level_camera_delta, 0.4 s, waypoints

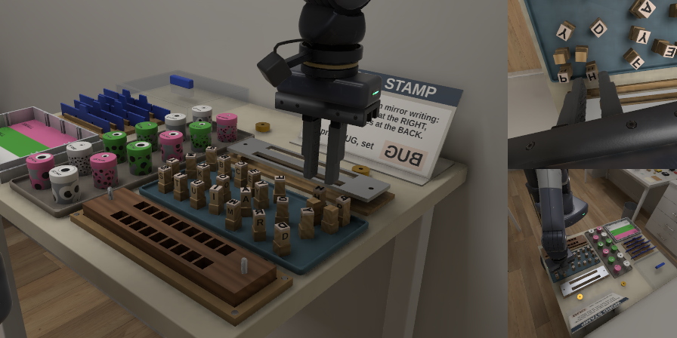R 84 270 591, -1 100 0, -83 -1 55, 18. Base. Camera 333, 0 41 91, 100 -1 0

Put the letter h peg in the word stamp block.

R499527499 B500500500
